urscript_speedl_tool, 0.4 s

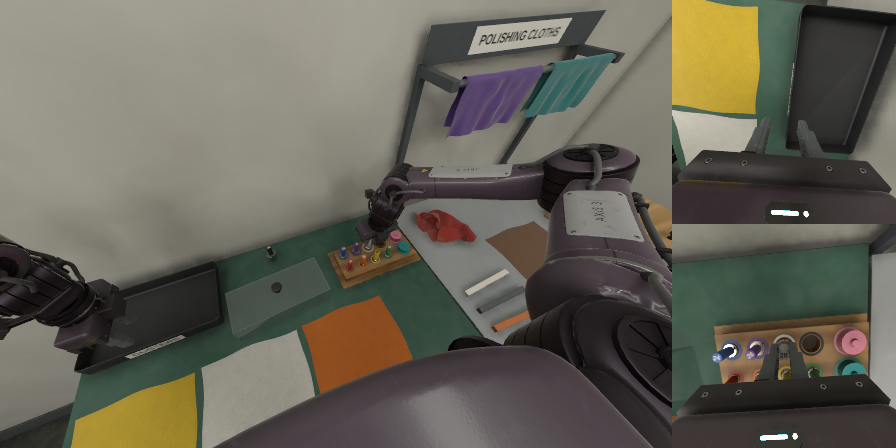R 111 608 459, -9 97 22, 92 0 38, 14. L -439 514 149, 0 100 0, -39 0 92, 39. Base. Camera 685, 0 75 66, 100 0 0

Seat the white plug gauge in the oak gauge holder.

speedl(in_tool([-0.003, -0.001, 0.017, 0.00, 0.00, 0.00]), a=5) # right
rq_move(255) # right
speedl(in_tool([0.000, 0.000, 0.000, 0.00, 0.00, 0.00]), a=5) # left
rq_move(165) # left
set_base([0.000, 0.000, 0.000])
